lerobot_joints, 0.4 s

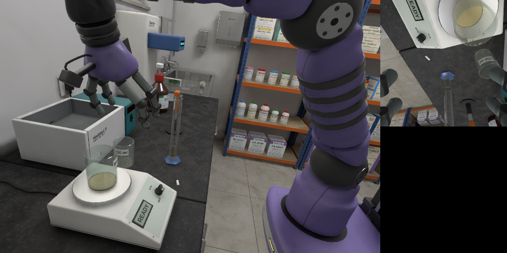R joints -37 33 -31 64 -4 97 23, 555 90 284, -10 -36 -93, 97 -26 -1, 100, tips 18 -58 147, 18 58 147, -18 58 147, -18 -58 147. Torso joints 556. Camera 376 477 448, 10 -91 -41, -98 -16 11
{"j1.pos": -36.6, "j2.pos": 32.9, "j3.pos": -31.4, "j4.pos": 63.6, "j5.pos": -3.8, "j6.pos": 96.8, "j7.pos": 23.0, "grip.pos": 79, "thumb_x.pos": 18.5, "thumb_y.pos": -57.9, "thumb_z.pos": 146.7, "index_x.pos": 18.4, "index_y.pos": 58.0, "index_z.pos": 146.8, "middle_x.pos": -18.4, "middle_y.pos": 57.9, "middle_z.pos": 146.8, "ring_x.pos": -18.4, "ring_y.pos": -57.8, "ring_z.pos": 146.8, "t1.pos": 556.1}

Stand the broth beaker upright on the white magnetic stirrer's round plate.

{"done": true}
